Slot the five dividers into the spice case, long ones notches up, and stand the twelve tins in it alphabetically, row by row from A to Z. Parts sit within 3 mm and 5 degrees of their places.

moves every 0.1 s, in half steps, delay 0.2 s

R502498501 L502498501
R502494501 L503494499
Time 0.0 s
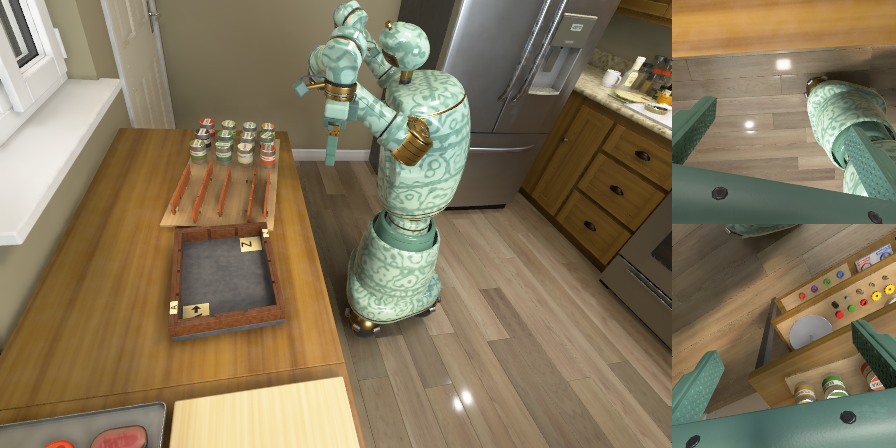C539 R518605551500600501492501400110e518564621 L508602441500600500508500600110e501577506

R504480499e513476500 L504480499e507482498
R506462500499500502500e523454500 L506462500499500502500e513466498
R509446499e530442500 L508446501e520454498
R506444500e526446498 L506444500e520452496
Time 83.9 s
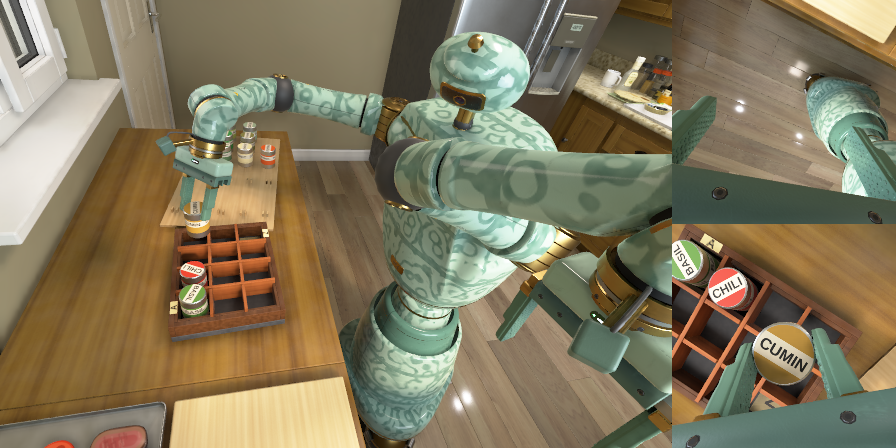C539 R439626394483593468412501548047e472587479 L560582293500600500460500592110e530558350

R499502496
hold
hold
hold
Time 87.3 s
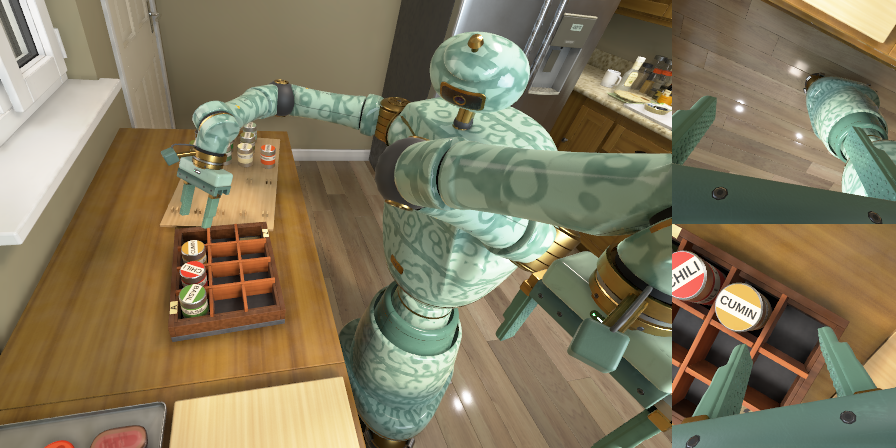C539 R436635412478592469417499555058e475593499 L560582293500600501460500592110e530558350

R490500615500514500503
R491500613500514500500
R489500613501514498500
R489500613503514499500
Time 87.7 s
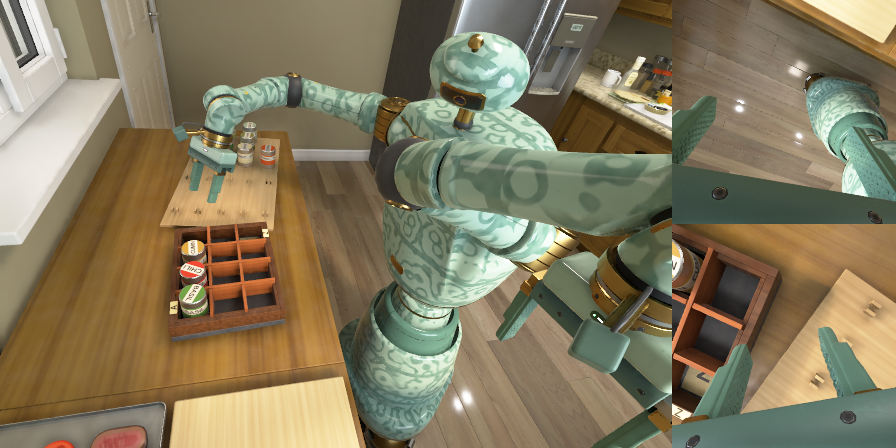C539 R433635435476592470422500563061e482593517 L560582293500600501460500592110e530558350

R489500613503514499500
R491500613500512500500
R491500613500512500500
R489500613500514500500
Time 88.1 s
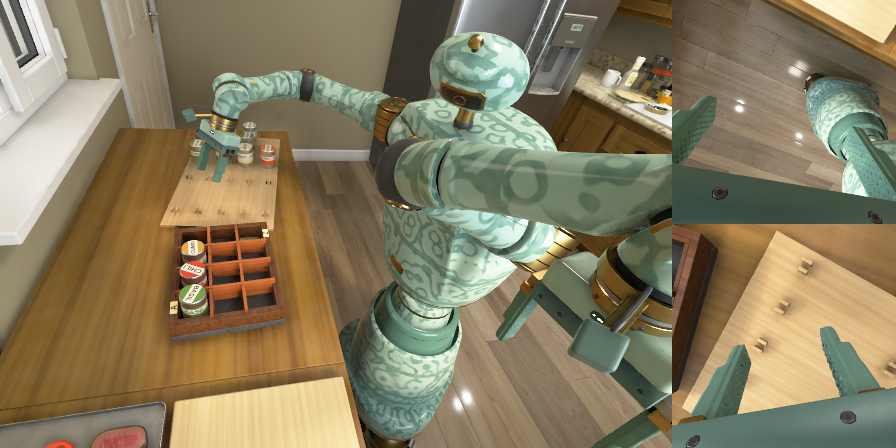C539 R431635458474593473429500570061e492593531 L560582293500600501460500592110e530558350

R490498611500514500500
R489498613502514501500
R489498613503512499500
R489500613501514498500
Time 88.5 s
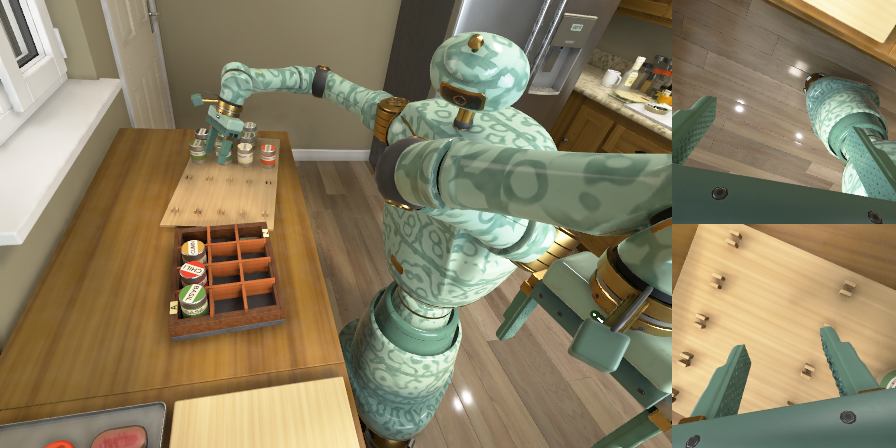C539 R428635482471592475436500576061e503593540 L560582293500600501460500592110e530558350

R489500613500514500500
R491500613502514501500
R492498611502514501500
R490498611500514500500
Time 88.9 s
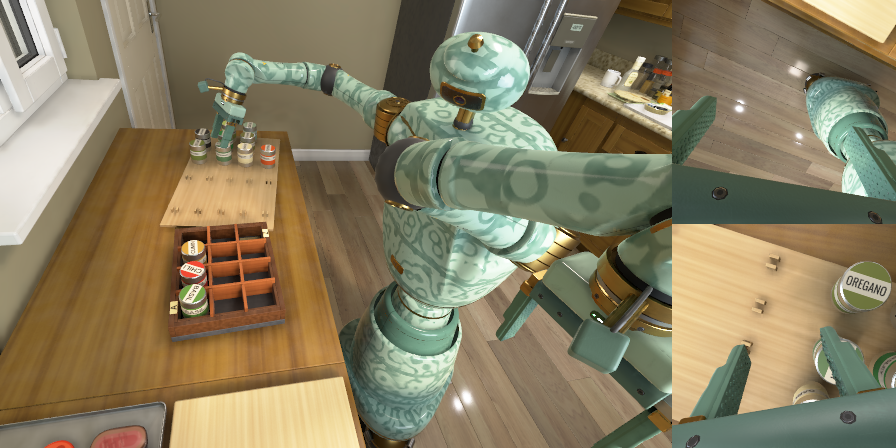C539 R426635505469593478443500582061e510592545 L560582293500600500460500592110e530558350

R490498611500512500500
R489500613502512501500
R491500613502514501500
R491504609502514501500
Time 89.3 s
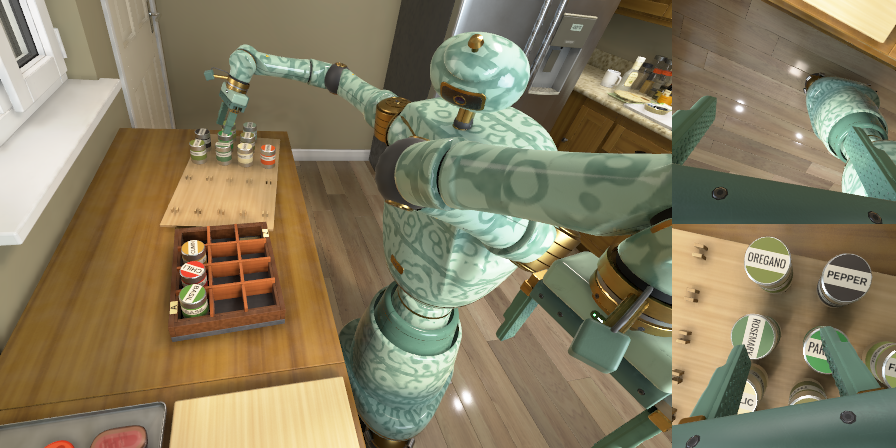C539 R423635528468593481451501587061e513592546 L560582293500600500460500592110e530558350

R492510599502512501500
R493518570502508501500
R496522537502506501500
R499516515
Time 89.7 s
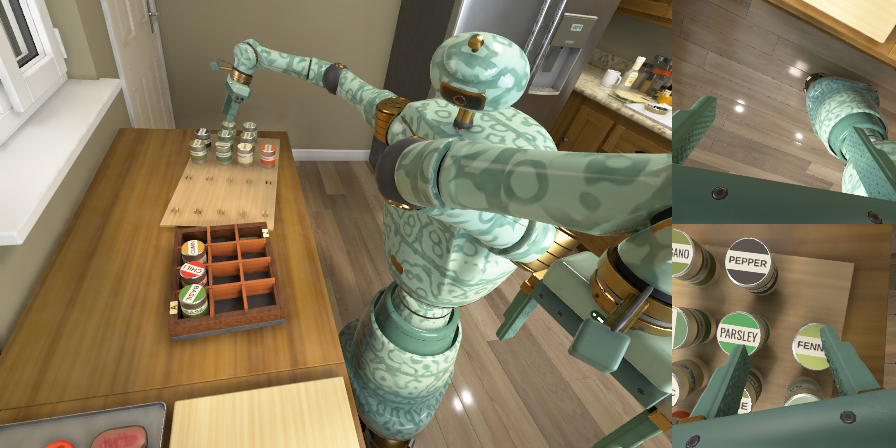C539 R421637550466593484459501591061e511592545 L560582293500600500460500592110e530558350

hold
hold
hold
hold
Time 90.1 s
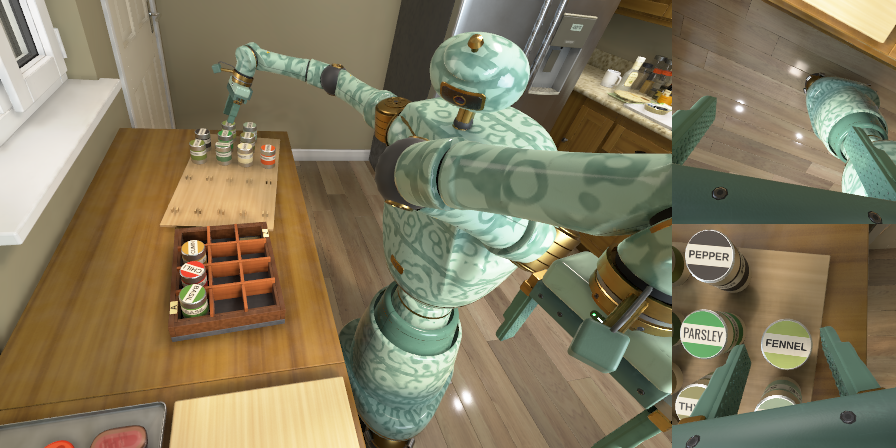C539 R421640553466593485460500592061e510593545 L560582293500600500460500592110e530558350

hold
R499498497
hold
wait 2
R500512500
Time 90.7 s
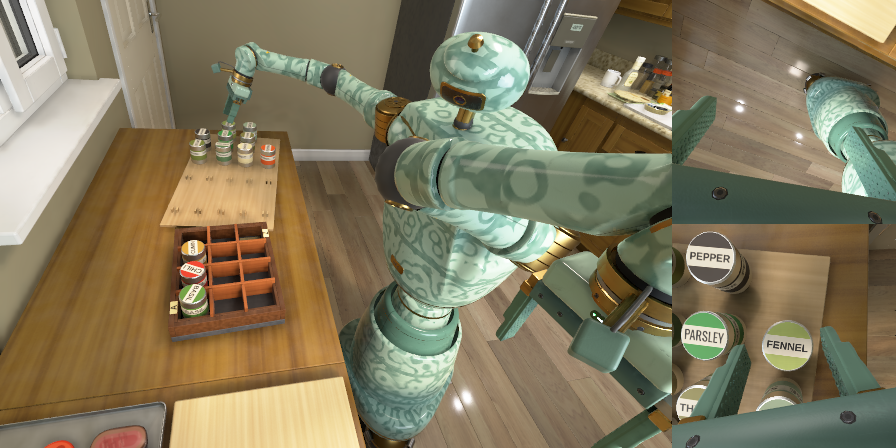C539 R420640552466593485460500592061e510593545 L560582293500600500460500592110e530558350

R498528499
R497536501
R500536500
R502526501
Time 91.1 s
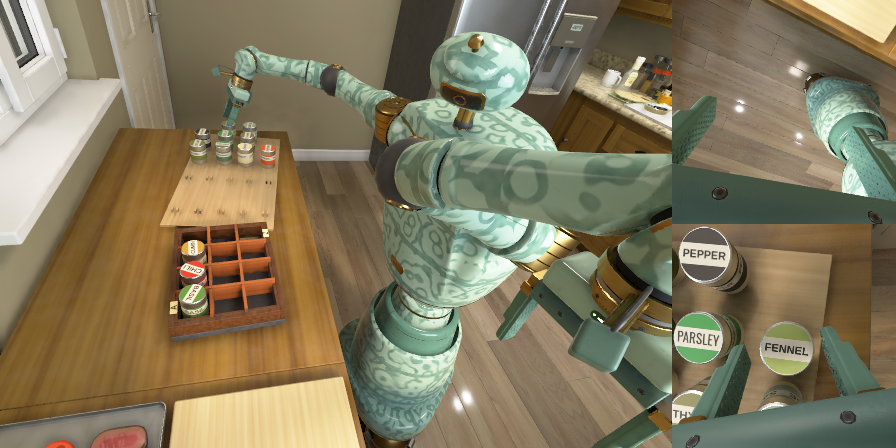C539 R420644552466593485460500592061e510593544 L560582293500600500460500592110e530558350

R502514501500500500460
R502504501500500500460
R502500501500500500460
R502500501500500500490
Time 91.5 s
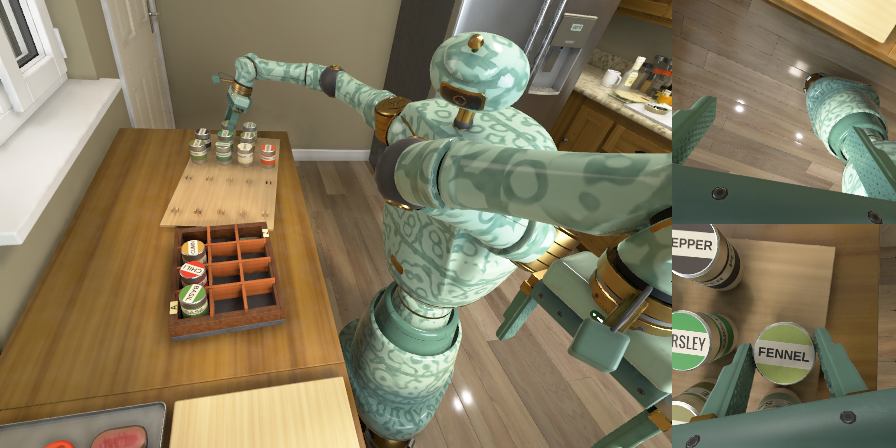C539 R420648553466593485460500592047e510594544 L560582293500600500460500592110e530558350

R500500500500500500490
R500500500500500500490
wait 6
R502476501
R502448501
R501414498
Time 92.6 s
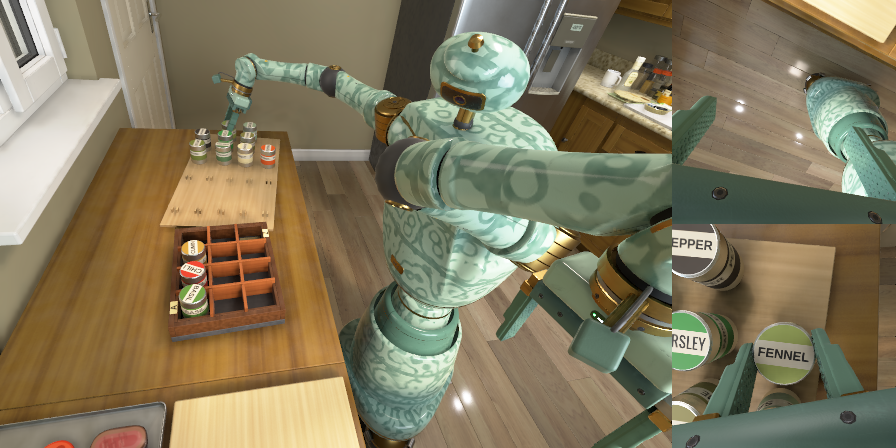C539 R420648553466593485460500592047e510594545 L560582293500600500460500592110e530558350

R501400490
R504414457500494500500
R506440420500488500500
R508468395500486500500
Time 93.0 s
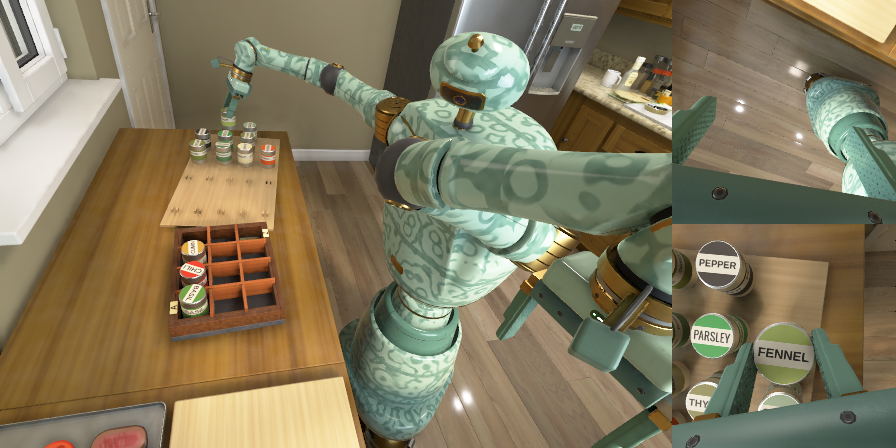C539 R420631551465593485460500592047e510592544 L560582293500600500460500592110e530558350

R510488385498486499500
R511498381498484499500
R511498381498484499500
R511500381498484499500
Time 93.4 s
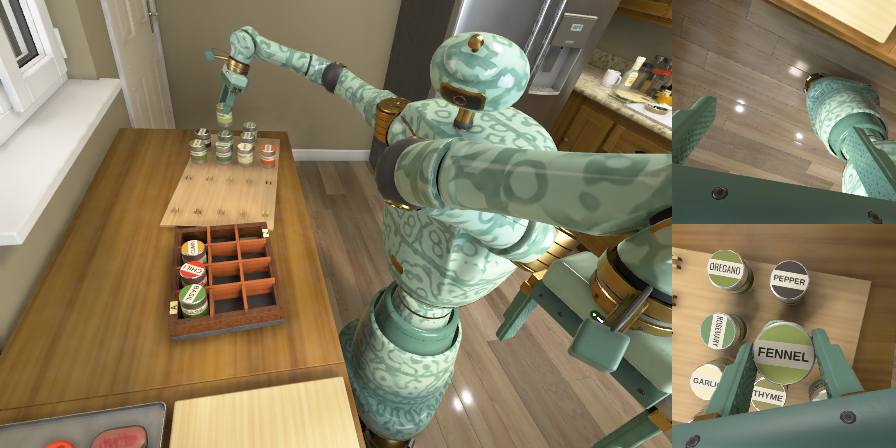C539 R422625530467593482452499587047e510591545 L560582293500600500460500592110e530558350

R510500379498484499500
R510500379498484499500
R511498381498484499500
R511498381500484500500e461502472
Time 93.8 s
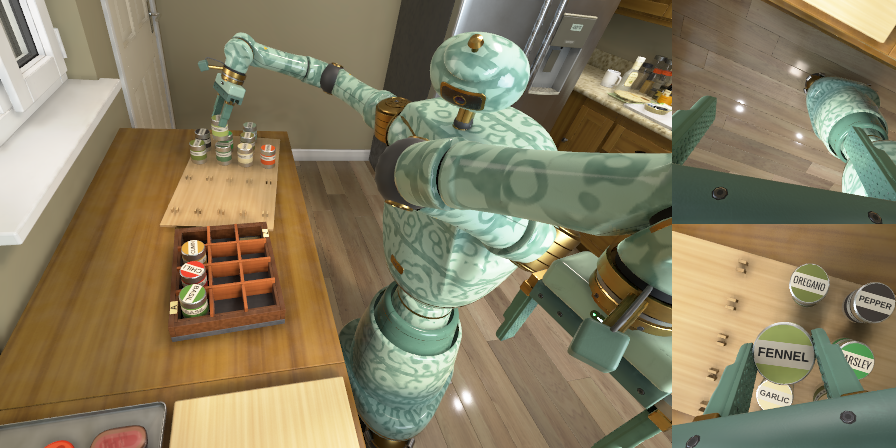C539 R424625505469593479442500582047e506592542 L560582293500600500460500592110e530558350

R512498384500484500500e457500466
R510498383498484499500e454500461
R512500384498484499500e452502456
R510498383499484502500e450502449
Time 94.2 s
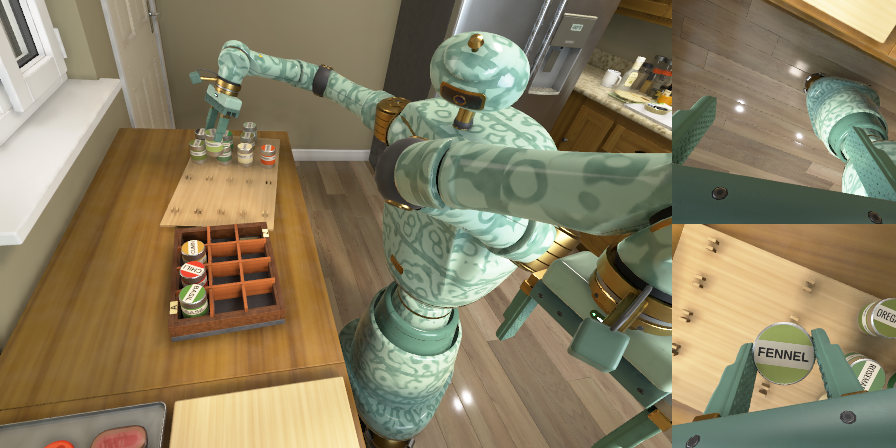C539 R427625481472593476433500575047e497593535 L560582293500600500460500592110e530558350

R512498384499486502500e451502445
R512498384498486499500
R512500384498484499500
R510498383500484500500
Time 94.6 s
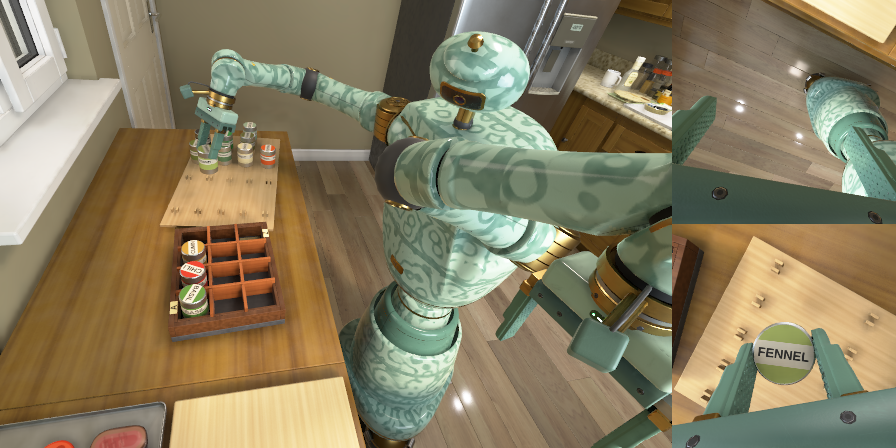C539 R429625457475593472426500567047e487593524 L560582293500600500460500592110e530558350

R510498383499484502500
R511496386499486502500
R511498386500486500500
R511498386500486500500
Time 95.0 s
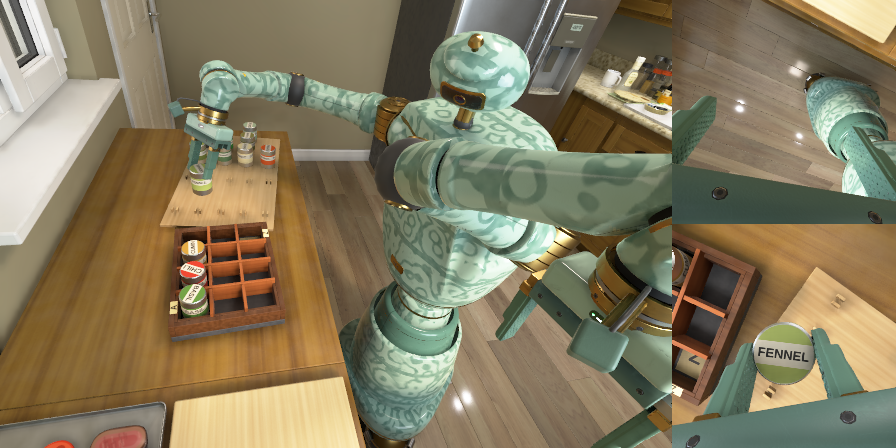C539 R431625432478593470419500558047e478593507 L560582293500600500460500592110e530558350

R511500394497486501500
R509506423497490501500
R505512455499494502500
R502508482
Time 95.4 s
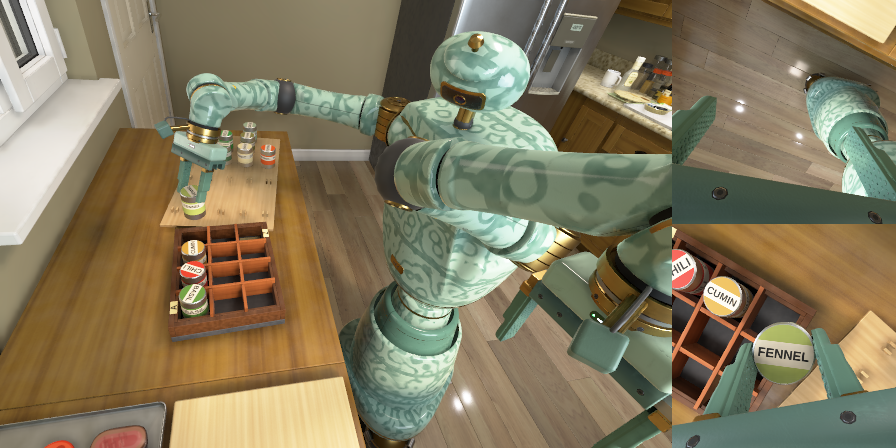C539 R434626410482593468413500550047e473593490 L560582293500600500460500592110e530558350

hold
hold
hold
hold
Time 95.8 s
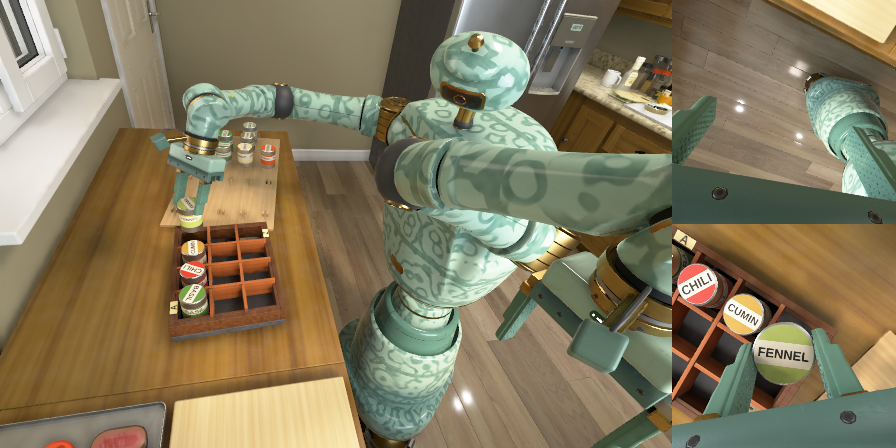C539 R434627406482593467413500548047e472593488 L560582293500600500460500592110e530558350

hold
R501500503
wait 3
R501524503
R501550503
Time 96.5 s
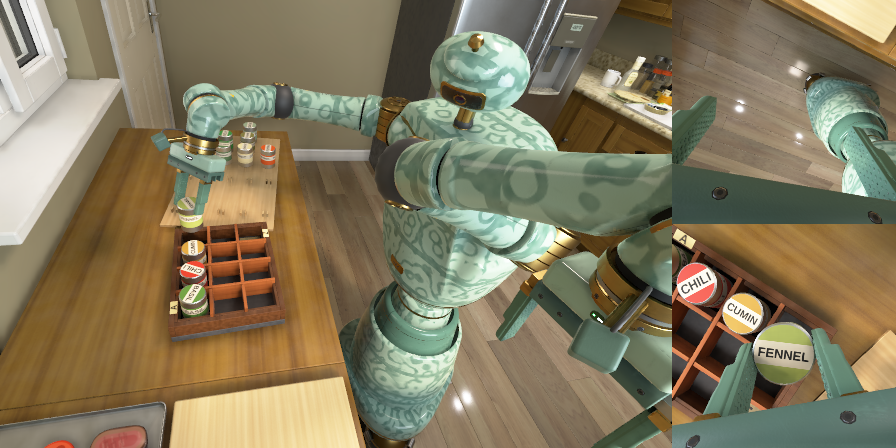C539 R434627406482593467413500548047e472593489 L560582293500600500460500592110e530558350

R501568503
R502566501
R502554501
R502538501
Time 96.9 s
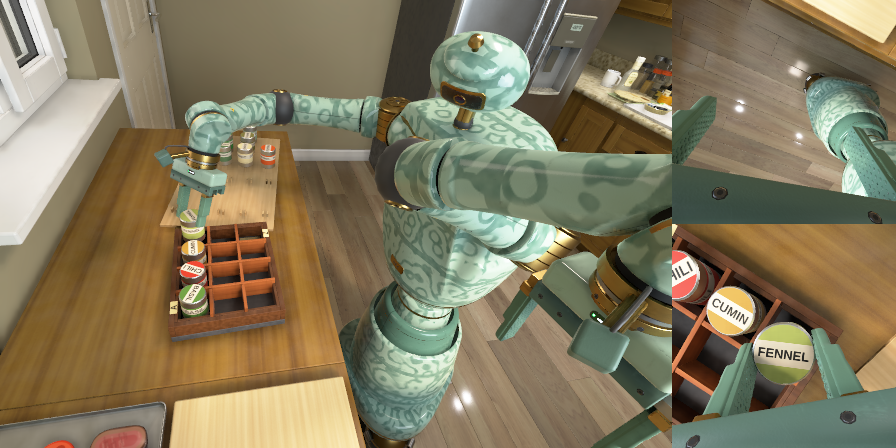C539 R434640406482593468413500548047e473600490 L560582293500600500460500592110e530558350

R502522501
R502512501
R500502500500498500500
R500504500500498500511
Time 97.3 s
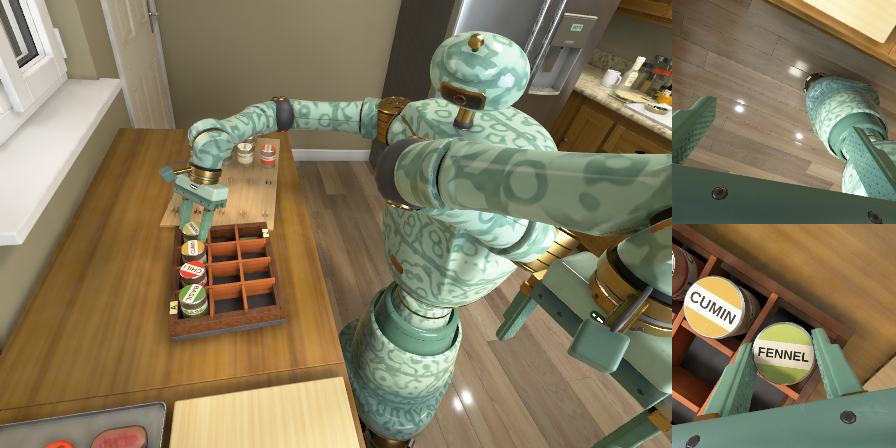C539 R434645406482593467413500548047e473603490 L560582293500600500460500592110e530558350

hold
hold
hold
hold
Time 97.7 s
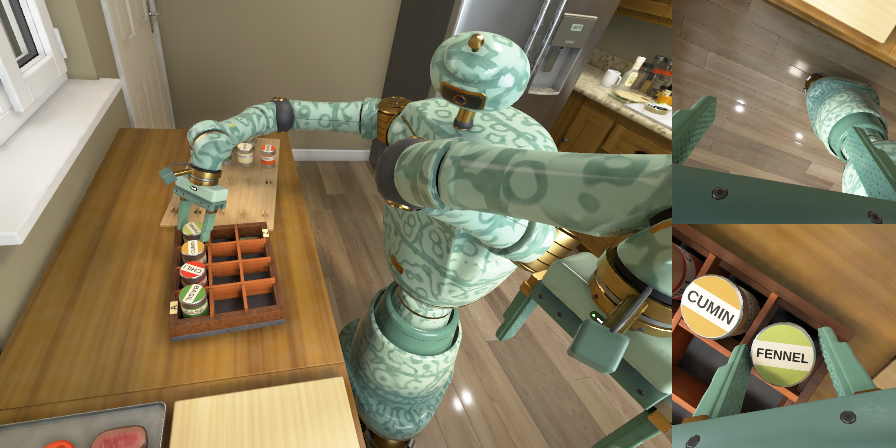C539 R434646406482593467412500548058e473604490 L560582293500600500460500592110e530558350

hold
hold
R502474501
R502448507
R504434533500502500500
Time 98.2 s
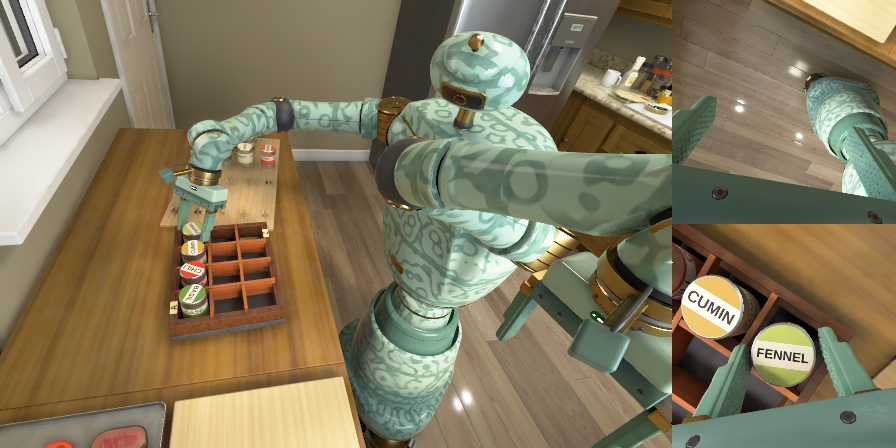C539 R434646406482593467412500548058e473603490 L560582293500600500460500592110e530558350

R507442566500504500500
R508464594500504500500
R511486611501506498500
R510498620501506498500
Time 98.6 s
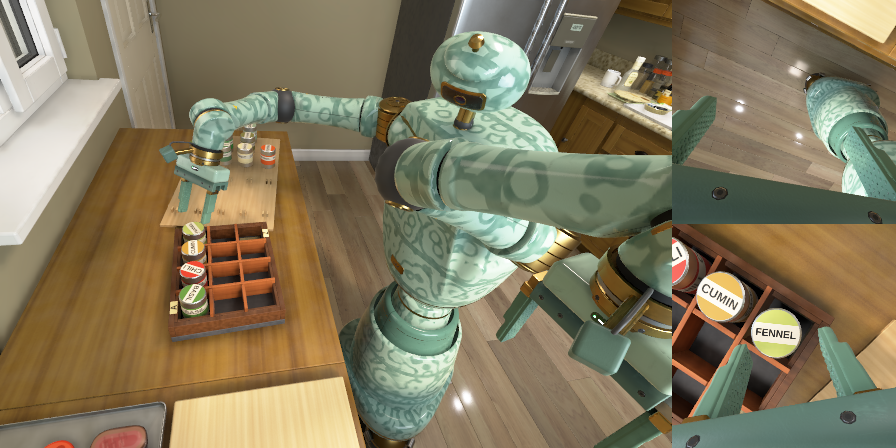C539 R435634415481593467413499549058e475597500 L560582293500600501460500592110e530558350

R512500620501506498503
R512500620500504500500
R513500618500504500503
R512502620501506498500
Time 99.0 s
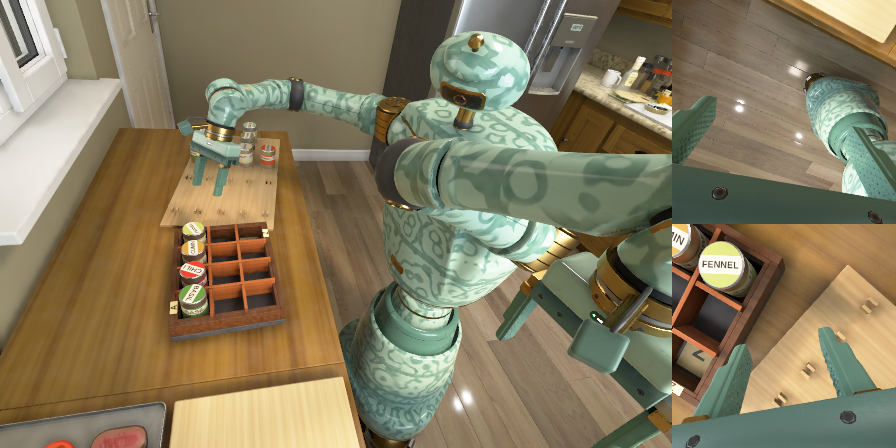C539 R436633439480593468415500553061e485597521 L560582293500600501460500592110e530558350

R512502620501506498500
R512500620501506498500
R510498620503506499500
R510500620502506501500
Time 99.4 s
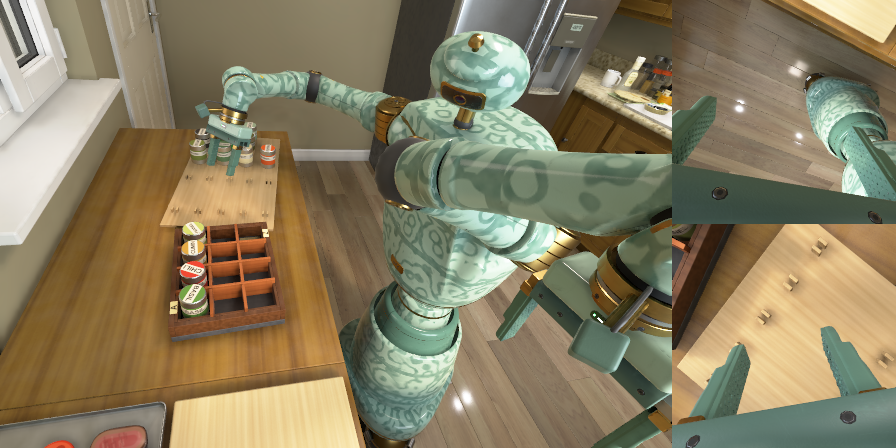C539 R438633464479592468417500556062e499595537 L560582293500600501460500592110e530558350

R511500618500506500500
R513500618500506500500
R513502618501506498500
R511510616503506499500
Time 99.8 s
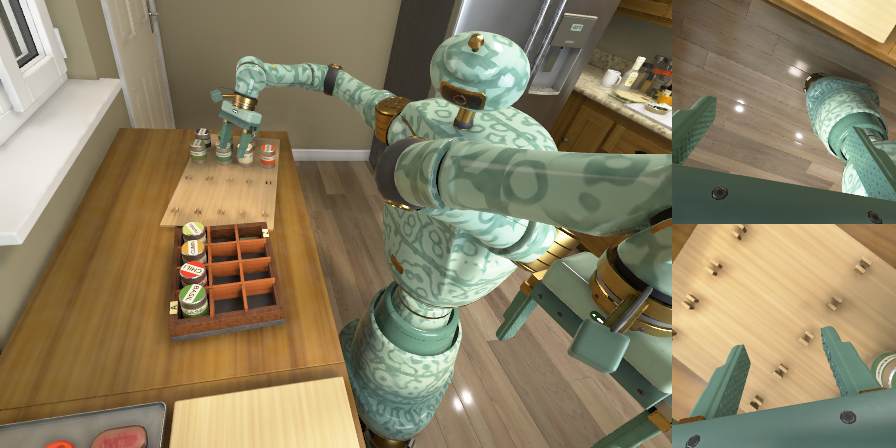C539 R440633488477592469420500560062e514591547 L560582293500600501460500592110e530558350

R509520604
R507528572500504500500e532500513
R504532537
R502520513
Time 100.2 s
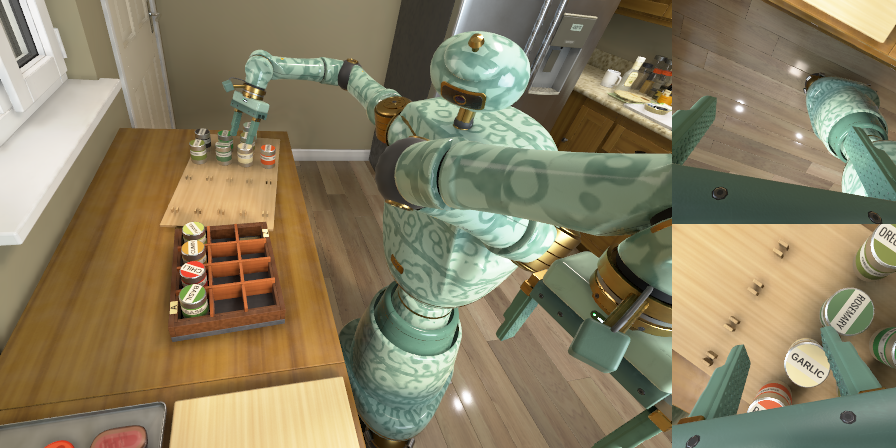C539 R442636511477593471422500562062e524589551 L560582293500600500460500592110e530558350

hold
hold
hold
hold
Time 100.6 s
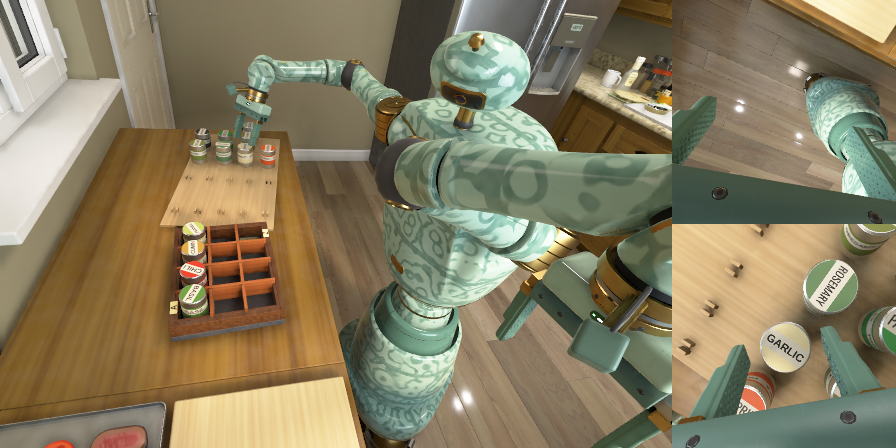C539 R442640514476593471422500563062e525589551 L560582293500600500460500592110e530558350

hold
R501500496
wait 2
R500498500
hold
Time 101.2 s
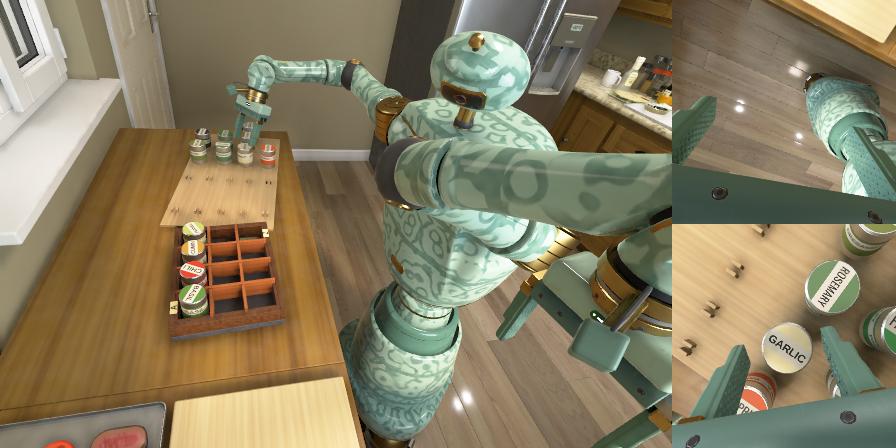C539 R442640513477593471422500563062e524589551 L560582293500600500460500592110e530558350

R500500500
R502512501
R502526501
R502534501
R502534501
R502524501
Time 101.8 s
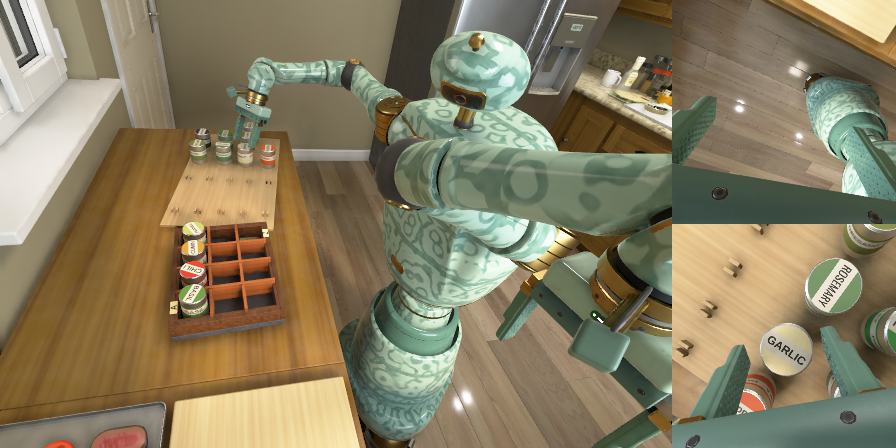C539 R442643513477593471422500563062e524590551 L560582293500600500460500592110e530558350

R502514501500500500460
R502506501500500500460
R500500500502500501460
R500498500500500500490
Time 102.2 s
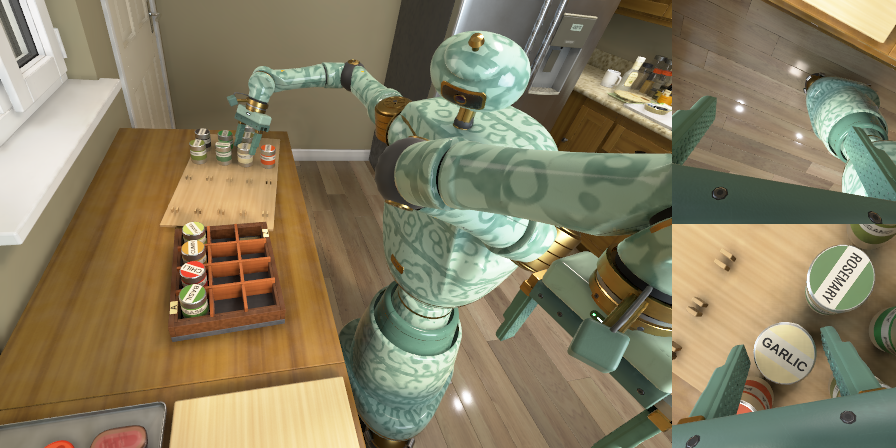C539 R442648513477593471422500563048e524590551 L560582293500600500460500592110e530558350

R500498500500500500490
R502498501500500500490
hold
hold
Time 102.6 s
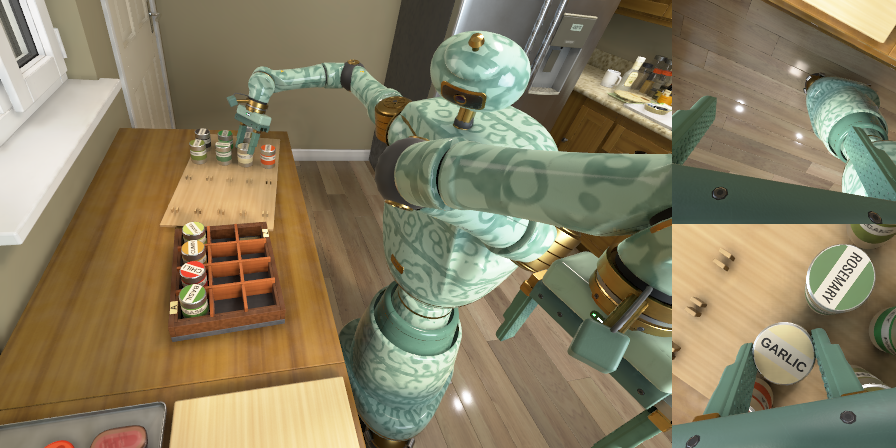C539 R442648513477593471422500563047e524590551 L560582293500600500460500592110e530558350

hold
R500474500
R501448498
R503420484
R506408464
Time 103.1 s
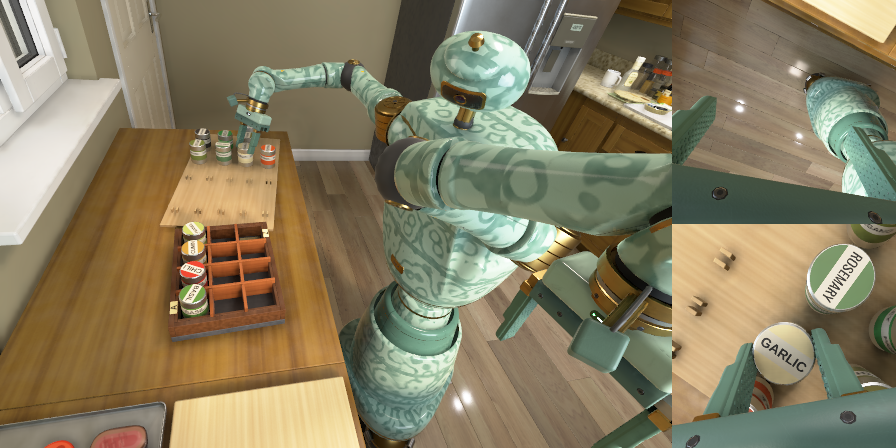C539 R442645513477593471422500563047e525589551 L560582293500600500460500592110e530558350

R508420433500498500500
R511444406500496500500
R513470388
R514484384498496499500
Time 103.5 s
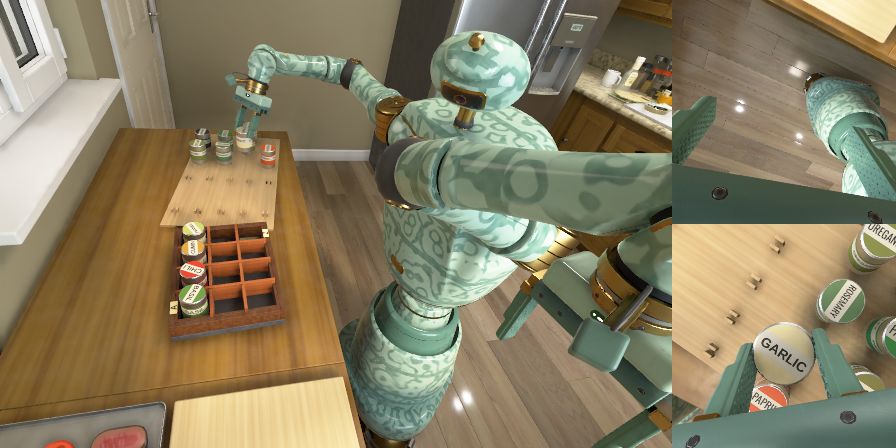C539 R444629504476593471422500563047e520589550 L560582293500600500460500592110e530558350

R516494385
R516496385
R516498385500496500500
R516498385
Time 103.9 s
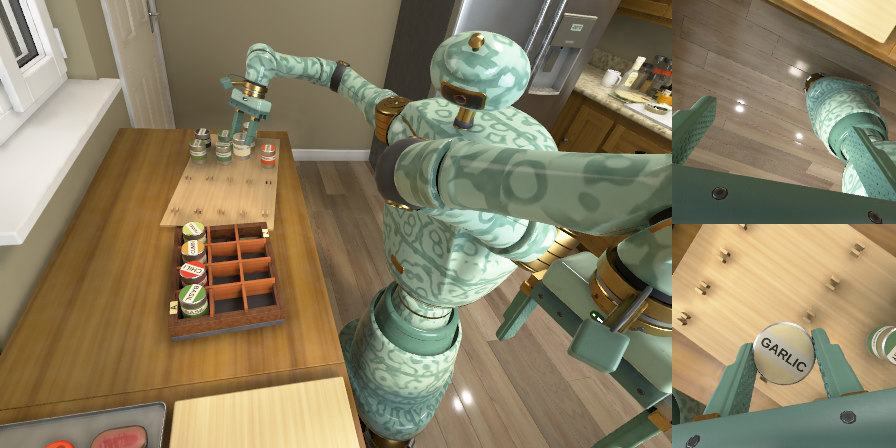C539 R447626480477593471421500561047e509592544 L560582293500600500460500592110e530558350

R516500383498496499500
R516498383e429508436
R516498385499496502500
R516498385499496502500
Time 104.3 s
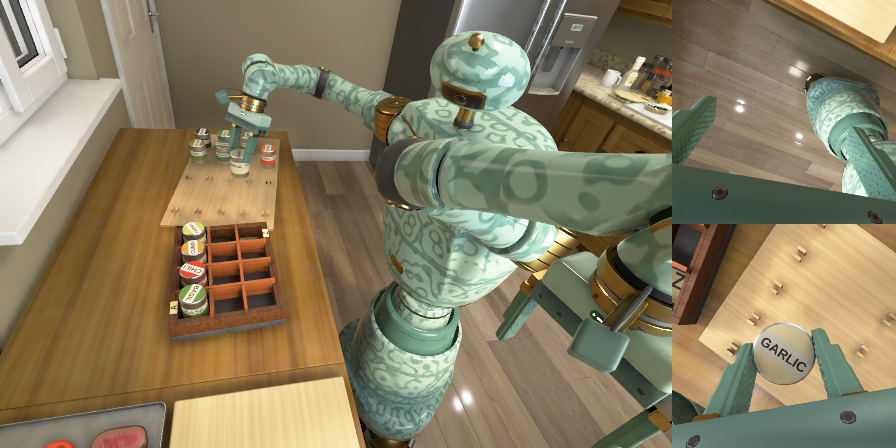C539 R450626456479593470419501559047e494595532 L560582293500600500460500592110e530558350

R516498385
R516498385498498499500
R516498385500496500500
R516498385
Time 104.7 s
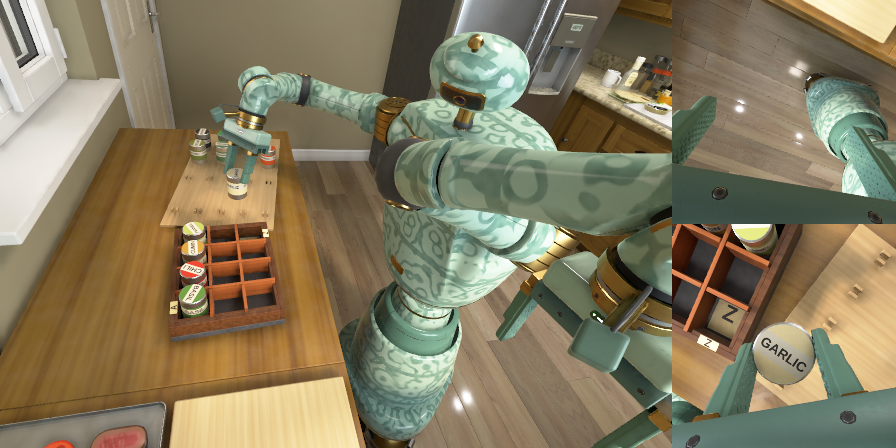C539 R453626432479593470418500558047e481596514 L560582293500600500460500592110e530558350

R516498385499496502500
R516498385
R515500387
R515498387497498501500
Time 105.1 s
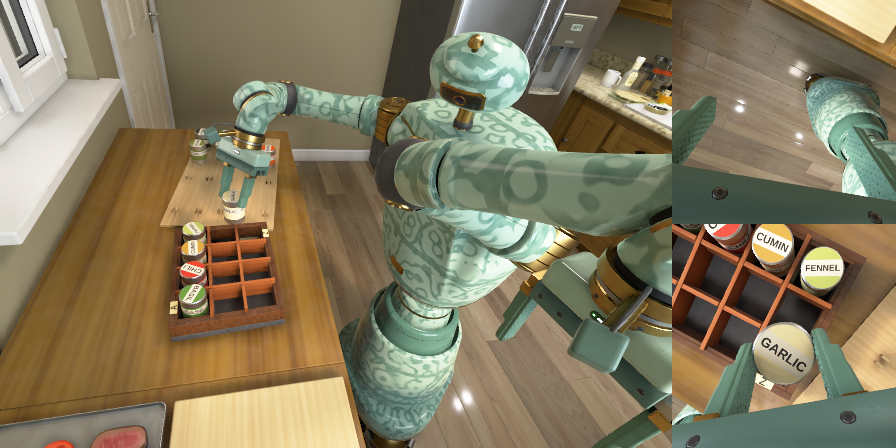C539 R457626408479593470417500556047e473595491 L560582293500600500460500592110e530558350

R515498387498496499500
R515498387
R515498389497496501500
R515500395
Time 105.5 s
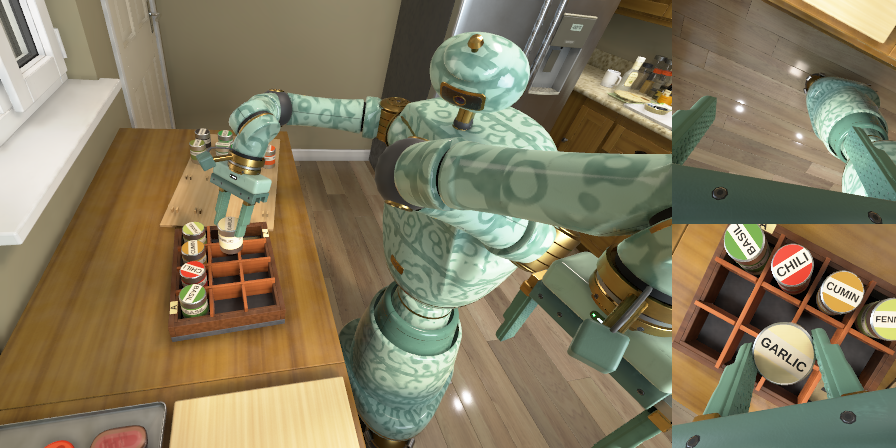C539 R460626385480593469416500554047e472593469 L560582293500600500460500592110e530558350

R509506423
R505512455
R500510481
R499504496500498500500
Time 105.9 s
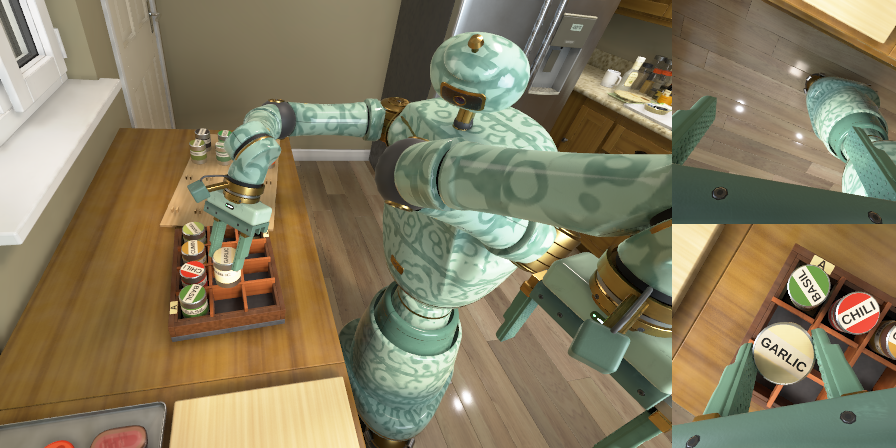C539 R463627365480593469415500553047e475592453 L560582293500600500460500592110e530558350

hold
R501498503500500500500
hold
hold
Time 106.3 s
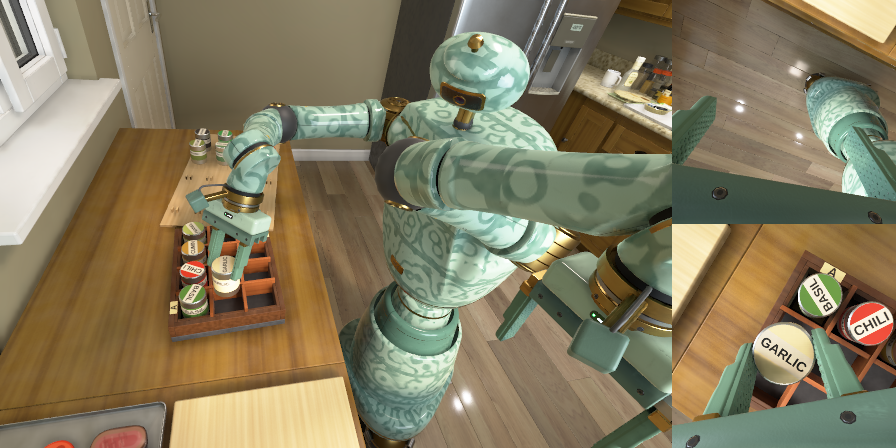C539 R463628364480593468415500553047e476593452 L560582293500600500460500592110e530558350

hold
hold
R501498503
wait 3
R501524503
